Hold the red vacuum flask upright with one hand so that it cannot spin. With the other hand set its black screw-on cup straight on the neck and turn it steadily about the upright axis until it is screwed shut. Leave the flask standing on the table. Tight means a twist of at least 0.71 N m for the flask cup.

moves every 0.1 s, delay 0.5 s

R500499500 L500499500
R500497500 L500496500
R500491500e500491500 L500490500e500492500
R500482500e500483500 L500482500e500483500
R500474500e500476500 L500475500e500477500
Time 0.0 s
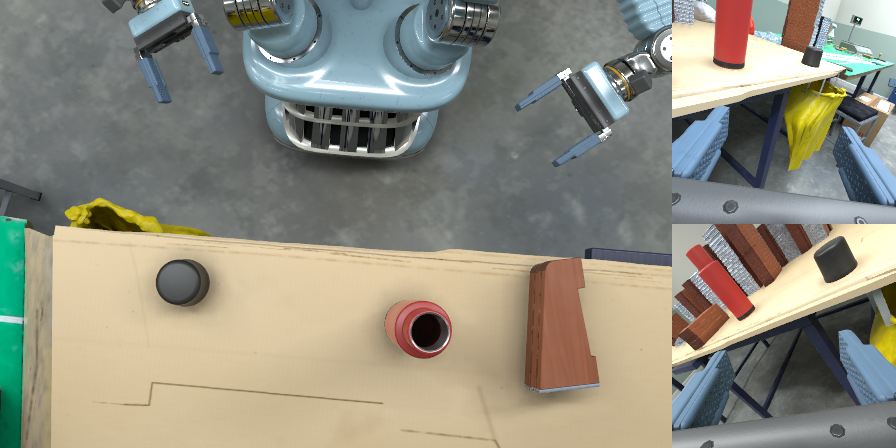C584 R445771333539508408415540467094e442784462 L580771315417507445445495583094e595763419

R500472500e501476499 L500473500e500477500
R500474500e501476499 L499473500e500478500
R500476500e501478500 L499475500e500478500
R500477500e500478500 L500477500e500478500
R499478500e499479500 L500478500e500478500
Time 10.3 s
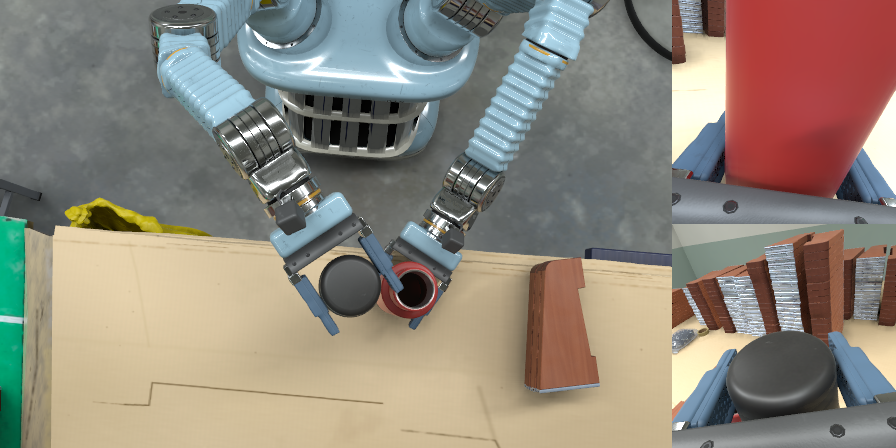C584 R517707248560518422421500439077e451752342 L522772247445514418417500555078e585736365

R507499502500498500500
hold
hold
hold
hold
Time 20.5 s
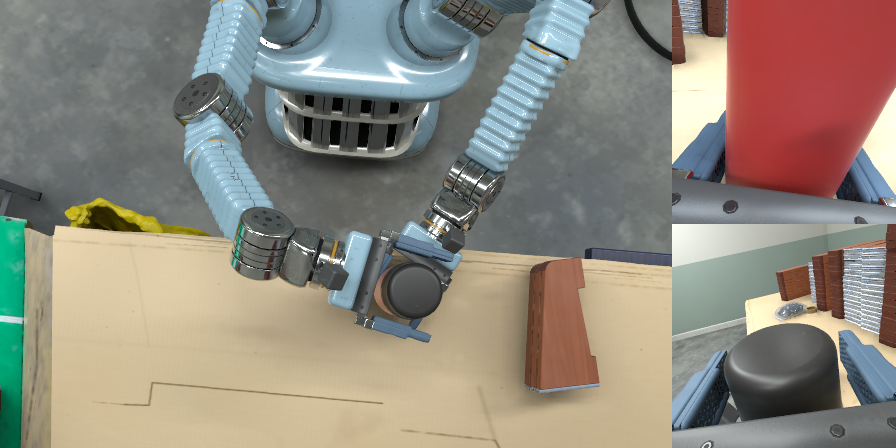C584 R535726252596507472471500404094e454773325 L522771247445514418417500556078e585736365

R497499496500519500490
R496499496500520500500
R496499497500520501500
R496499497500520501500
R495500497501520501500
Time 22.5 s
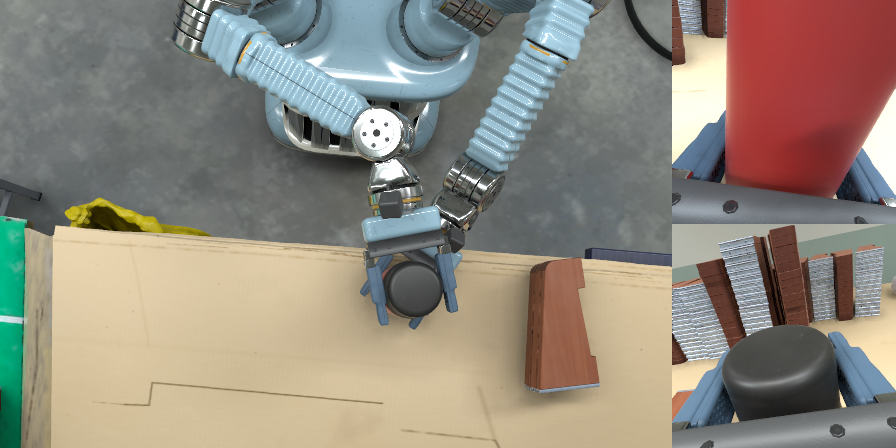C584 R528726245512507401401500488077e461744350 L522771247445514418417500556078e585736365

R493499503500520500500
R494499504500520500500
R495499504500517500500
R496499504500514500500
R497499504 L499498501
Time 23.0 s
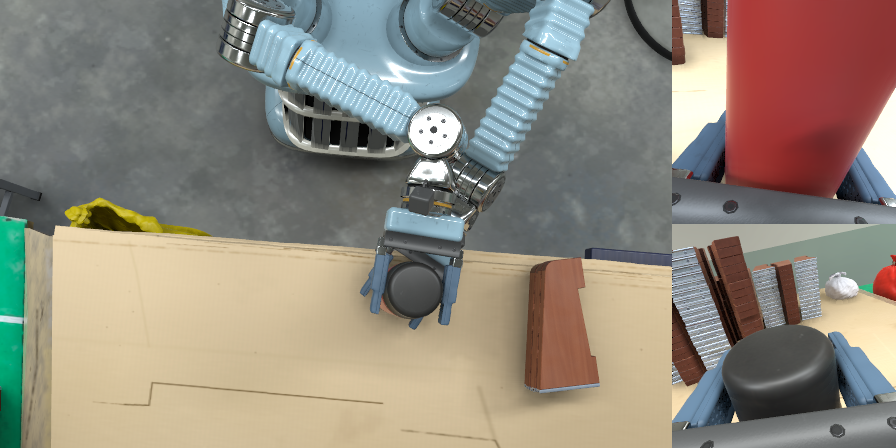C584 R525726246478507403402500522077e478748347 L522771247445513418417500556078e585736365

hold
R498499502500501499500
hold
hold
R499499502500500500500
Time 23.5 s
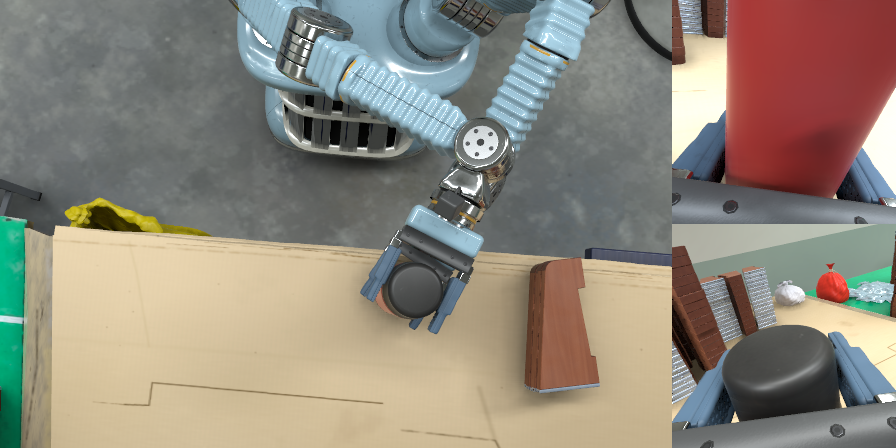C584 R522726246451507413413500549077e498758345 L522771247445514418417500556078e585736365

hold
hold
hold
R500499501500498500517
R501499500500494500500
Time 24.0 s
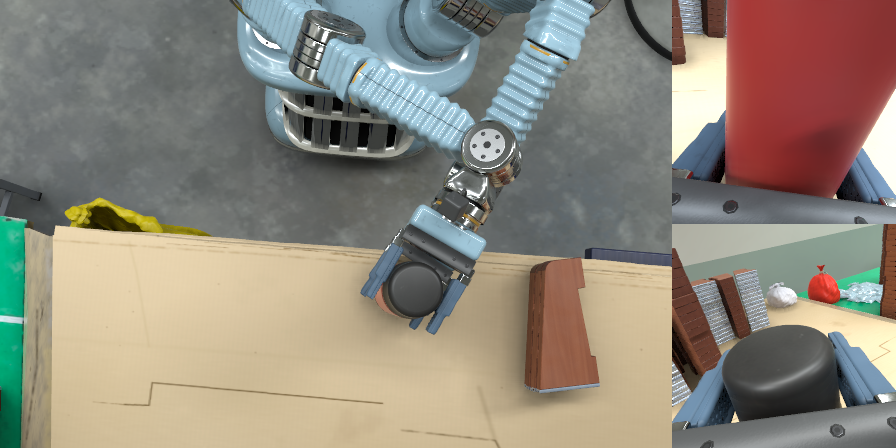C584 R522726247450507414413500550077e498758345 L522771247445514418417500556078e585736365

R502499499500488500500
R503498499500482500500
R505498499500476500500
R507498500501471499500
R508498500501469499500
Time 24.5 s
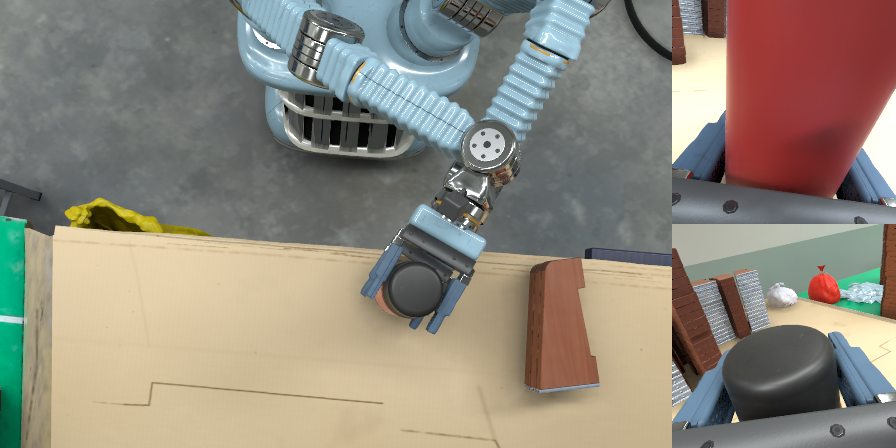C584 R523726247452507413412500548084e495756345 L522771247445514418417500555078e585736365

R509498501500469500500
R510498502500469500500
R509498503500468500500
R509498504500468500500
R509499505500469500500
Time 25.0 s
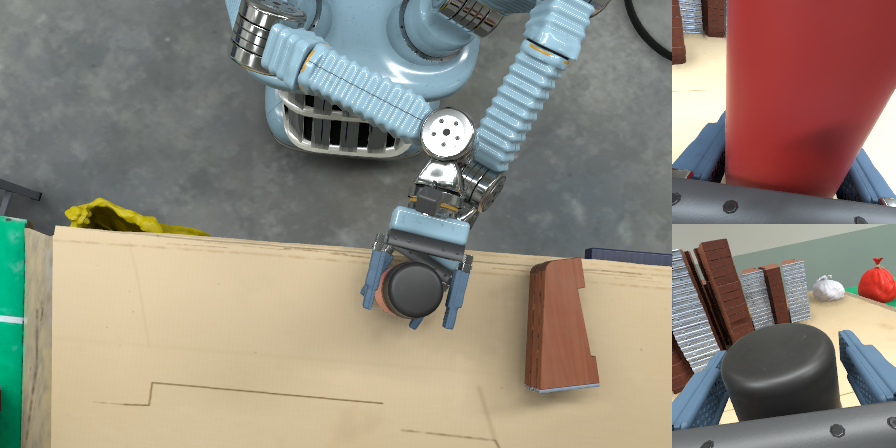C584 R526726246487507401401500513094e468746349 L522771247445514418417500555078e585736365

R509498506500468500500
R508497506500469500500
R505495506499469499500
R504495507499469499500
R502496507500468499500
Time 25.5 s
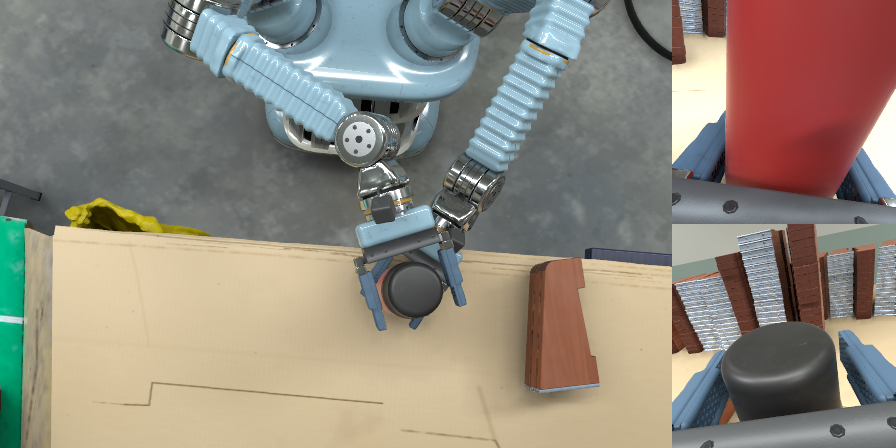C584 R531727246540508408408500460094e449745351 L522771247445514418417500555078e585736365

R503497508500469499500
R503499507499474499500
R503500506499481499500
R501500504500489499500
hold
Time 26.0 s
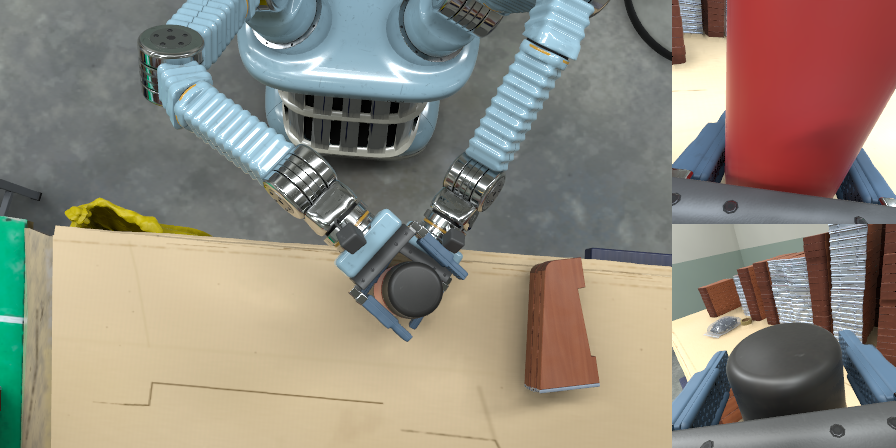C584 R534726250580508441441500419094e442766332 L522771247445514418417500555078e585736365

hold
hold
R500498501500500500460
R500498501500501500460
R499498500500505500460
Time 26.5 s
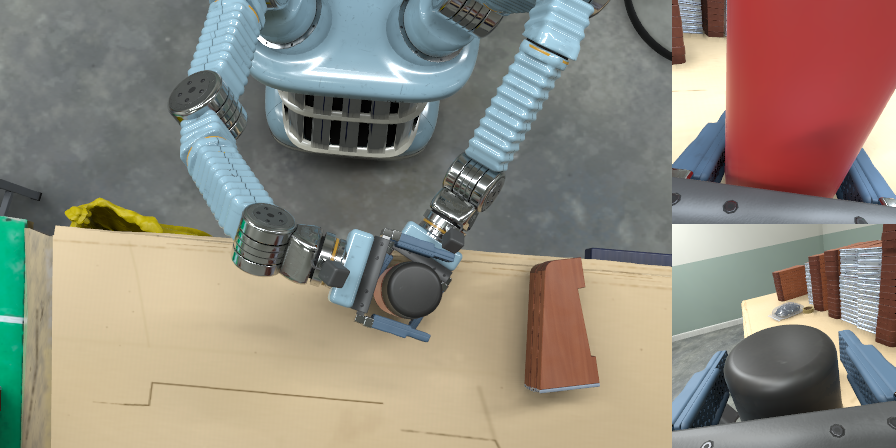C584 R535726252596507471471500404094e453772325 L522771247445514418417500555078e585736365

R498499499500509500460
R498499497500513500490
R497499496500517500490
R497499496500519501490
R496499497500520501500
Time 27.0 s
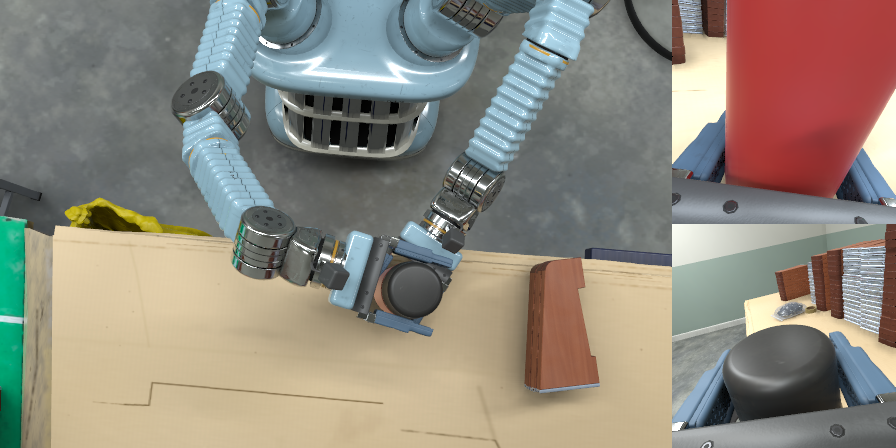C584 R535726252595507469469500405077e452772325 L522771247445514418417500556078e585736365

R496499497500520501500
R496500497500520501500
R496500497500519501500
R496500497501520501500
R495500497501520501500
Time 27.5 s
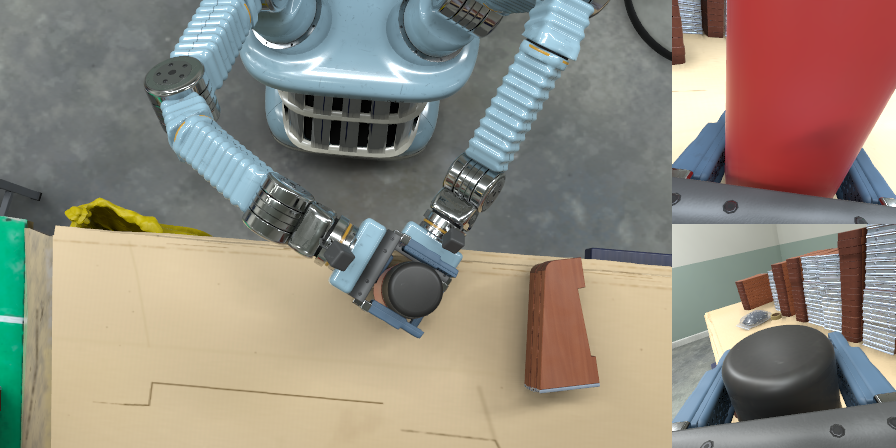C584 R534726249582507444443500418077e441766332 L522771247445514418417500556078e585736365

R494500498501520501500
R493500498501520501500
R493500499501521501500
R493500499501521501500
R493500499501521500500
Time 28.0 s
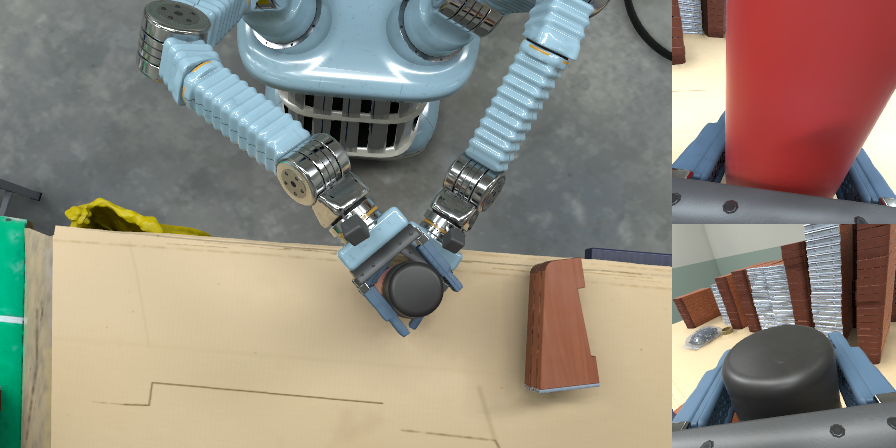C584 R532726247559506420419500441077e445748348 L522771247445514418417500556078e585736364

R493499500500521500500
R493499500500520500500
R493499500501520500500
R493499501500520500500
R493499502500521500500
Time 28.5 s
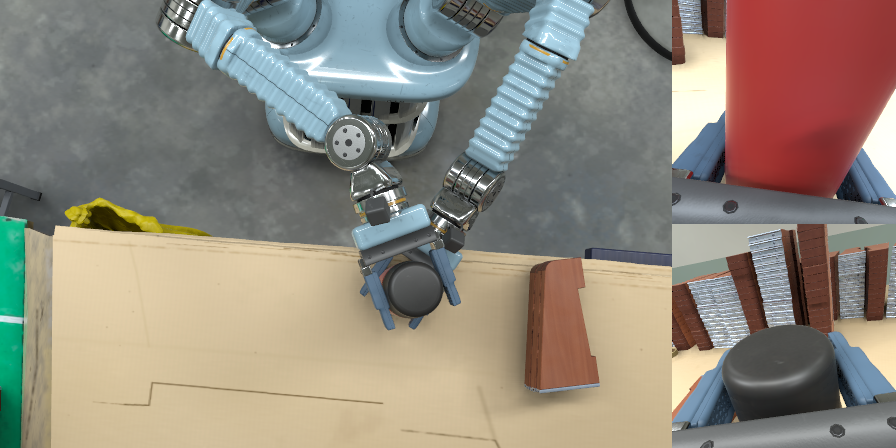C584 R529726246528507404404500471077e455742354 L522771247445514418417500556078e585736364

R493499502500521500500
R493499502500520500500
R493499503500520500500
R493499503500520500500
R494499504500519500500
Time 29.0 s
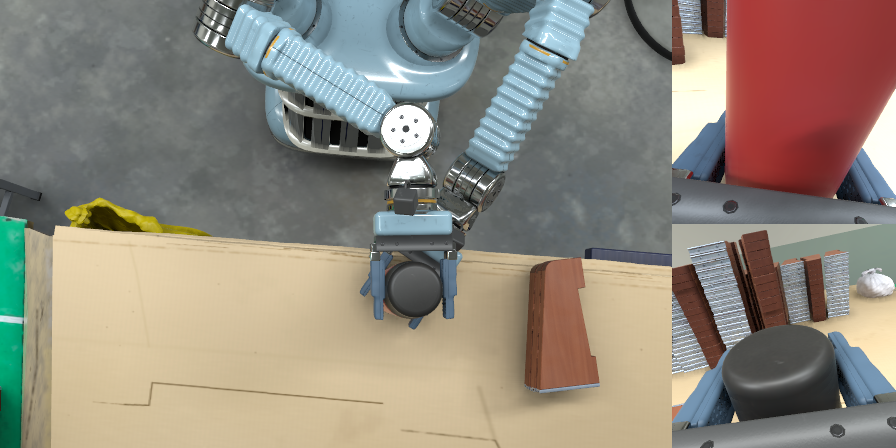C584 R526726246494507400400500506077e468744351 L522771247445514418417500556078e585736364

R495499504500517500500
R496499504500514500500
R497499504500508500500
hold
hold
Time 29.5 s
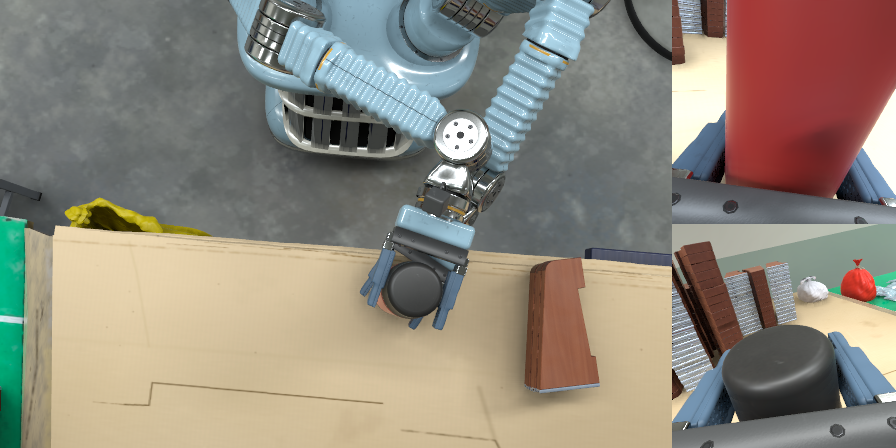C584 R523726246462507408408500538077e488751347 L522771247445514418417500556078e585736364

hold
R500499501501498500517
R501499500501495500500
R502498500499488500500
R504497499498482501500
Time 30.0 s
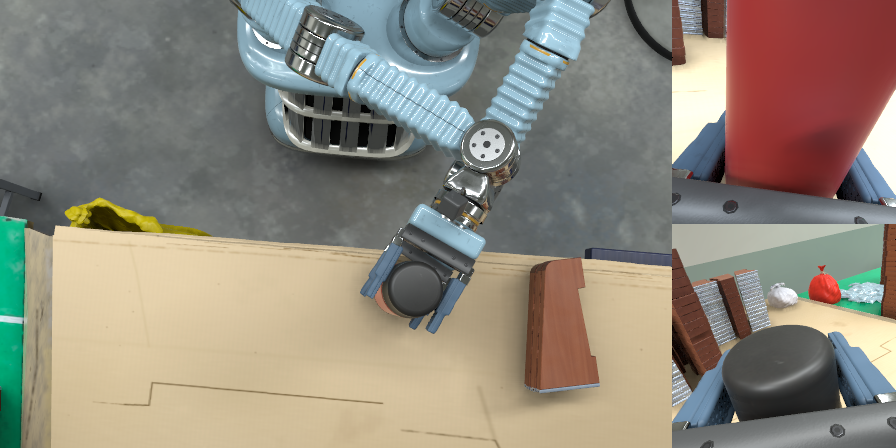C584 R522726247450506413413500550077e497756346 L522771247445514418417500556078e585736365

R504497499497476501500
R508498499497472501500
R508498500497471500500
R509498501497470500500
R509497502496469500500
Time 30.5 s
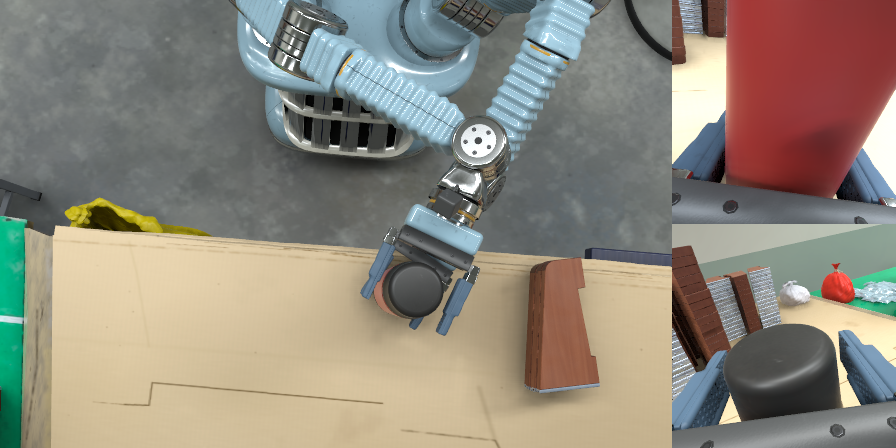C584 R523726246463505407407500537094e486750348 L522771247445514418417500555078e585736365

R508497503496469499500
R508497503496470499500
R508497504497470499500
R508498505498469499500
R508499506498469499500
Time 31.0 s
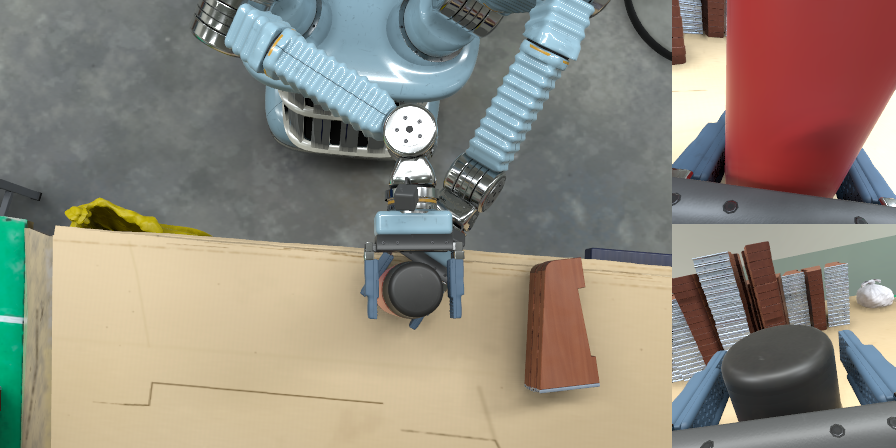C584 R528726246512499401401500488094e460742354 L522771247445514418417500555078e585736365

R506497507498471499500
R505495508499473499500
R505496509500473500500
R505499507500472500500
R503499507500475500500
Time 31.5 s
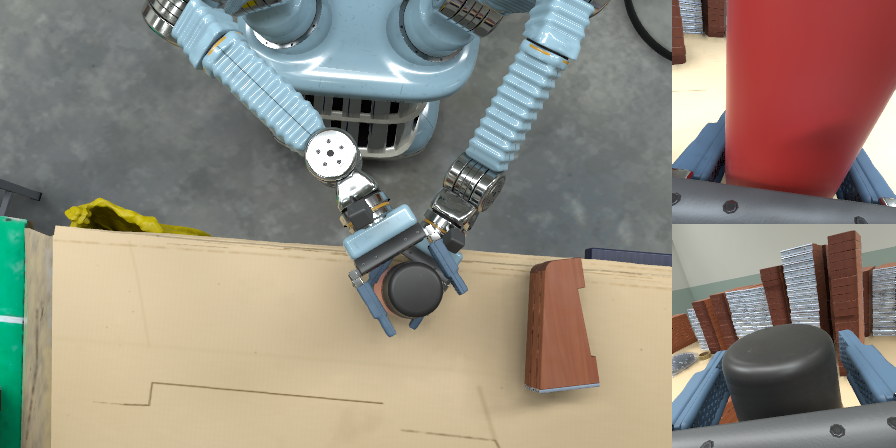C584 R532726247560494420420500440094e448742356 L522771247445514418417500555078e585736365

R502499506500480500500
R501498505499488500500
R500498503499494500500
hold
R500498501
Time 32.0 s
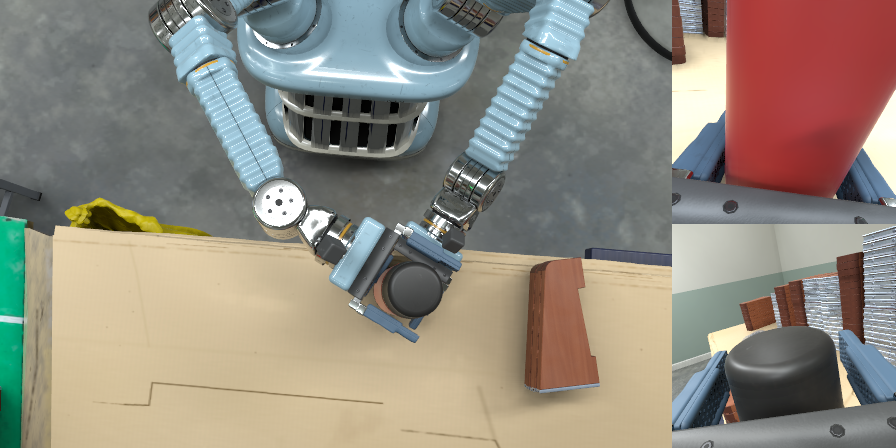C584 R535725251589494456456500410094e452746349 L522771247445514418417500555078e585736365

hold
hold
R500498502500501499460
R499498501500501499460
R499498500500504500460
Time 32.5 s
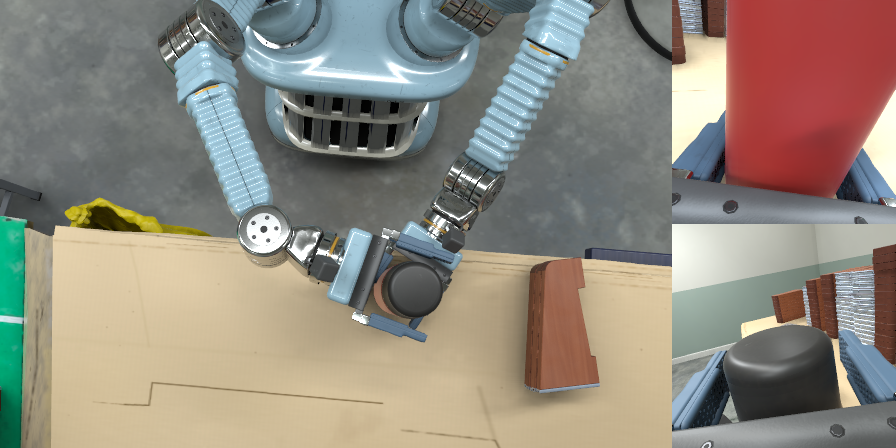C584 R535725252594494466466500406094e453750344 L522771247445514418417500555078e585736365

R498498498500508500490
R498498498500514500490
R497498497500518500490
R497498497500520501500
R496498496500520500500
R495498497500520500500
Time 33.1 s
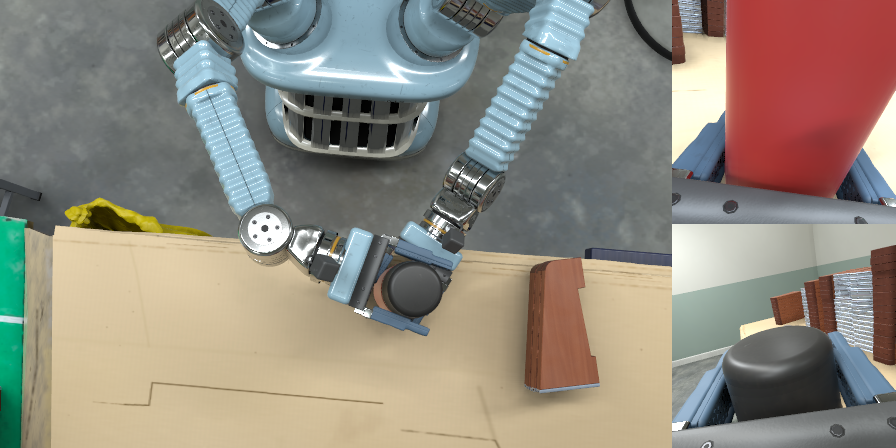C584 R535725251593493463463500407076e452748346 L522771247445514418417500556078e585736365

R495499497500519500500
R496500498500517501500
R496500498500515501500e486511488
R495499499500514500500
R494499499500516500500
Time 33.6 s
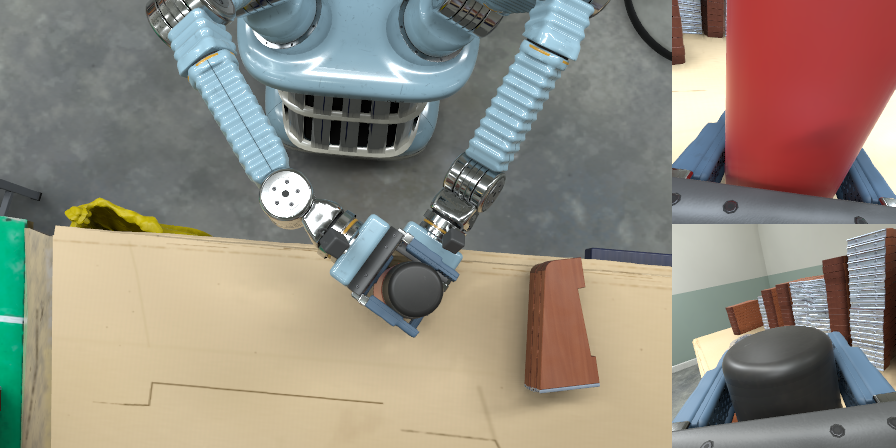C584 R534725249576493436436501423076e450742356 L522771247445514418417500556078e585736365

R495499499500518501500
R495499499500520501500
R494499499500520500500
R494499500500520500500
R493499500500520500500
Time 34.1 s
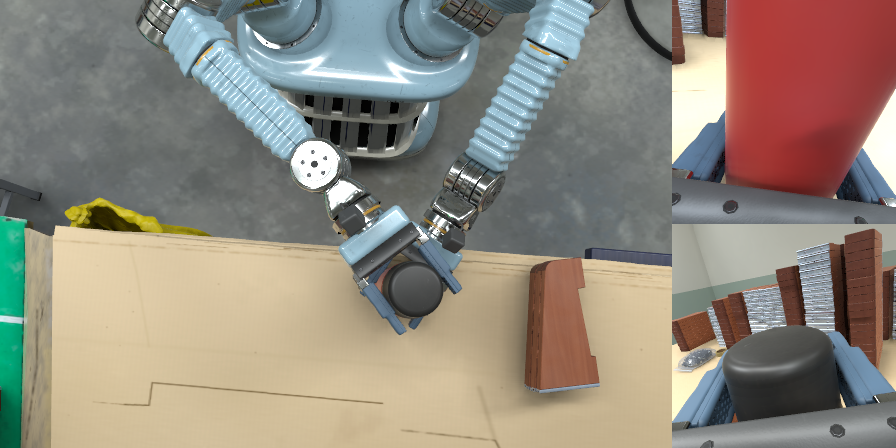C584 R532725247555493417417501444076e445745353 L521771247445514418417500556078e585736365

R494499500500519500500
R494499500500517500500
R495499501500514500500
R496499501500512500500
R496499501500511500500
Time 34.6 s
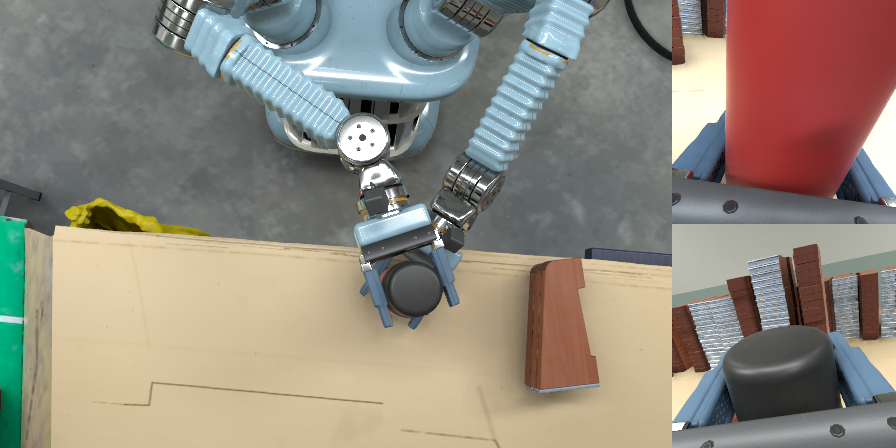C584 R529725246524493403403500475076e454744352 L521771247445514418417500556078e585736365

R496499501500511500500
R496499501500510500500
R496499501500510500500
R497499502500508500500
R497499501500507500500
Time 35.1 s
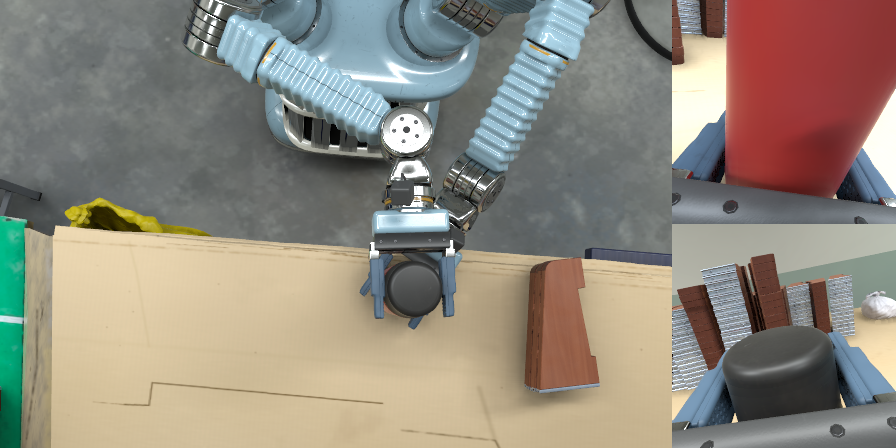C584 R527725246500493400400500500076e463745349 L521771247444514418417500556078e585736364

R498499501500506500500
R498499501
R498499501500505500500
R497499501500506500500
R497499501500506500500
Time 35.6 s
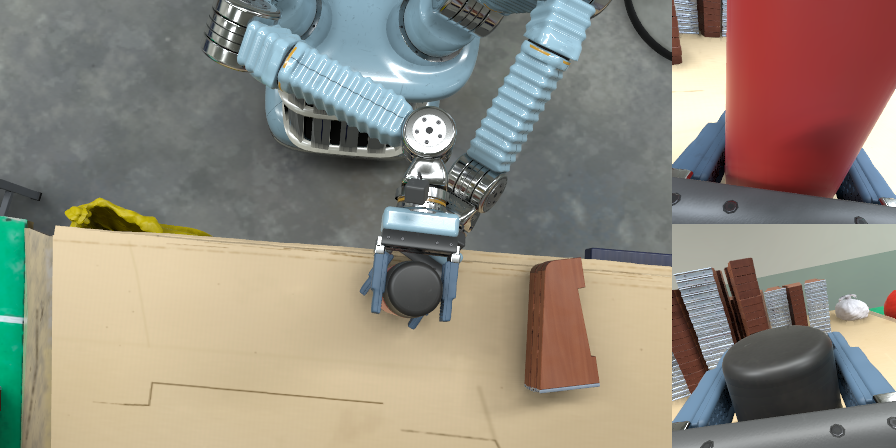C584 R526725246487493401401500513076e468746348 L521771247443514419418500557078e585736364

R497499501500506500500
R499498501500500500500 L499497501500500500500
hold
hold
hold
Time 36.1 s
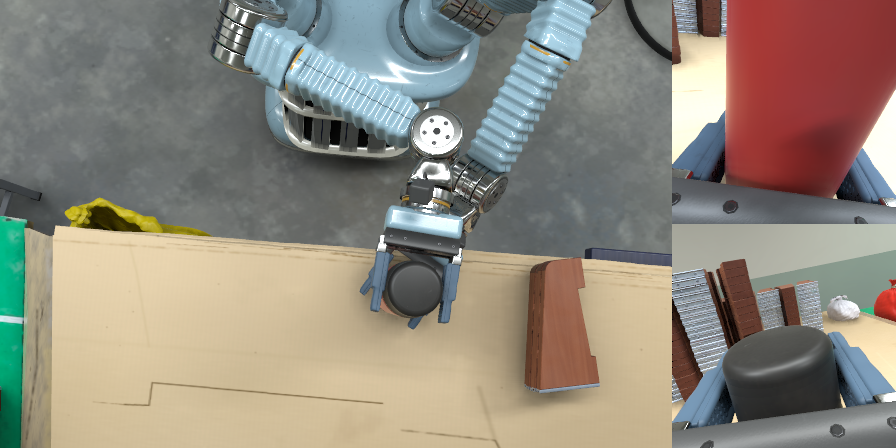C584 R525725246482493402402500518076e471747347 L521771247443514419418500557078e585736364

hold
R500498503500499500518 L500498502500500500516
R500498505 L501498504
R501497511500498500500 L505499510
R502497518500497500500 L509499515
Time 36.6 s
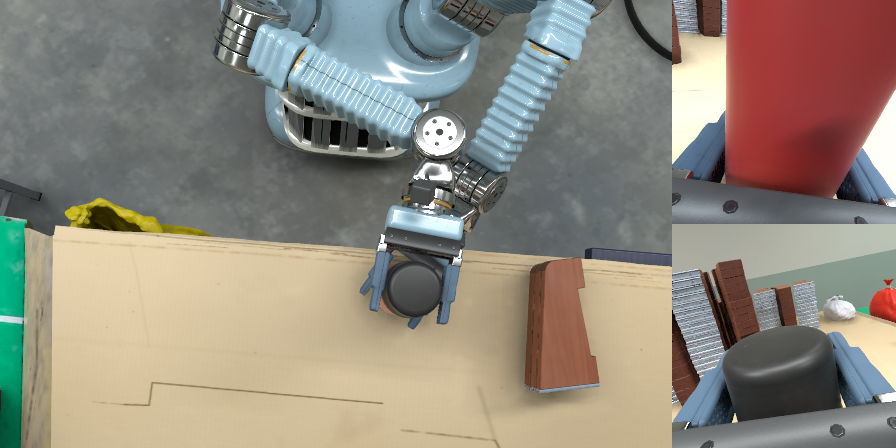C584 R525725246481493402402500519076e471747347 L521771247443514419418500557078e585736364

R504496530500496500500 L516497525
R505496539500495500500 L521496532
R504495544500495500500 L525495536
R502495544500495500500 L524496535
R501496537500495500500 L521497530
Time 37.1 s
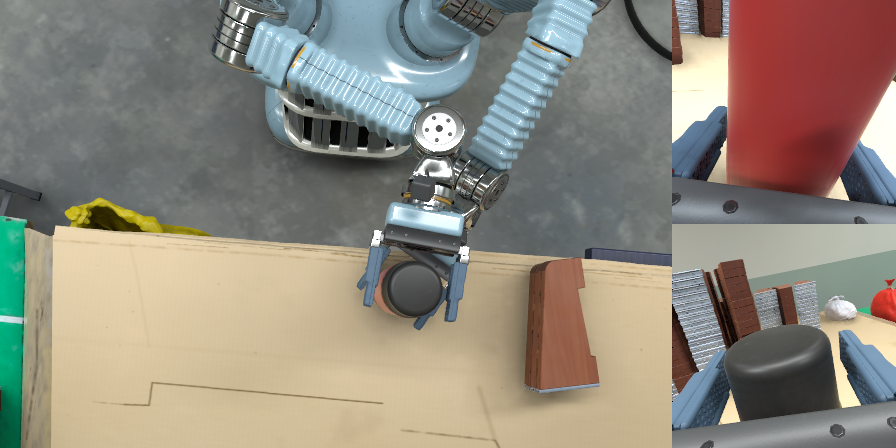C584 R526725248483493402401500517094e469745349 L523771250443514419418500557094e587736368

R500497529500496500500 L516497524
R499498517 L509498514
hold
L499499501
hold
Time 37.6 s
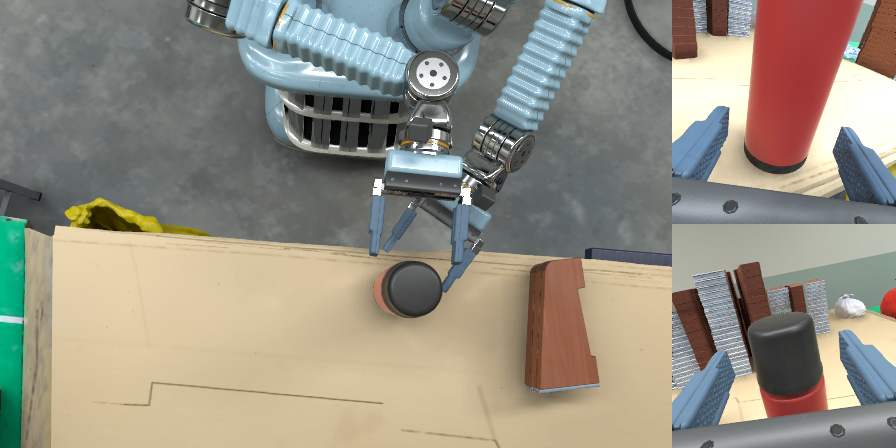C584 R527724268492493401400500508094e459738361 L534770265443514419418500557094e594735386

hold
hold
hold
hold
hold
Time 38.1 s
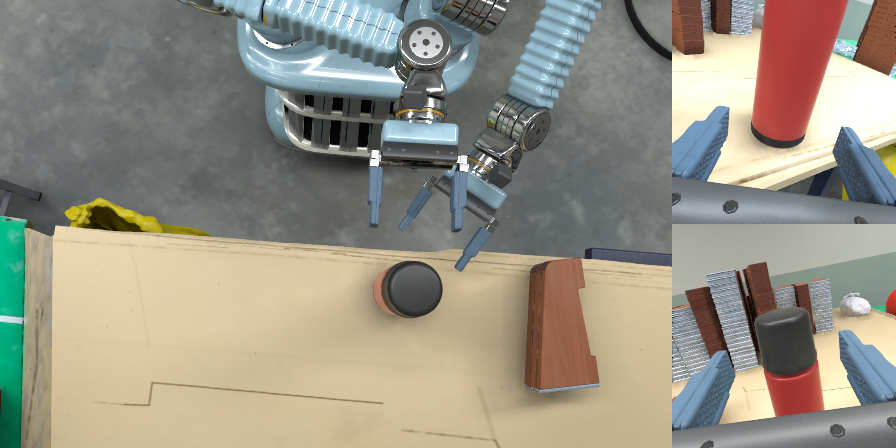C584 R527724274495493400400500506094e458737364 L537770270443514419418500557094e595735390

hold
hold
hold
hold
hold
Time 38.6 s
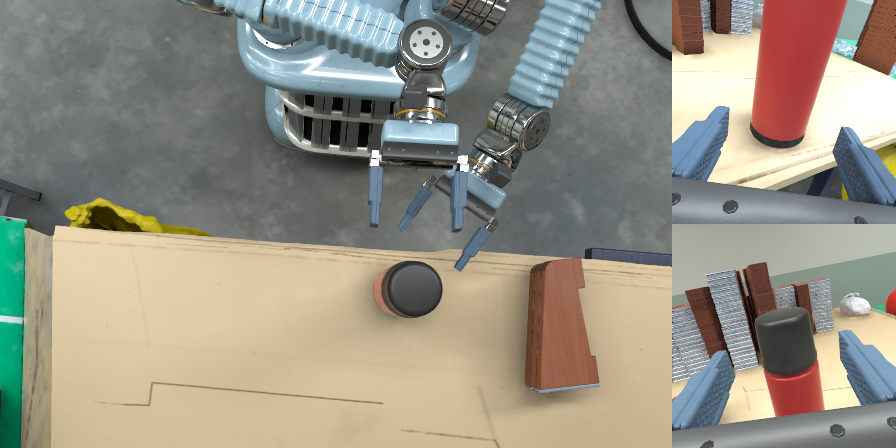C584 R527724274494493400400500506094e458737364 L537769270443514419418500557094e595735390

hold
hold
hold
hold
hold
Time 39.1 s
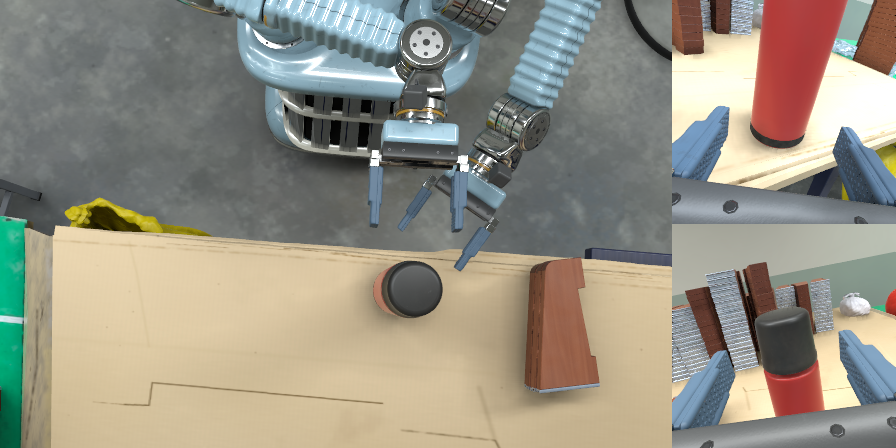C584 R527724274494493400400500506094e458737364 L537769270443514419418500557094e595735390

done
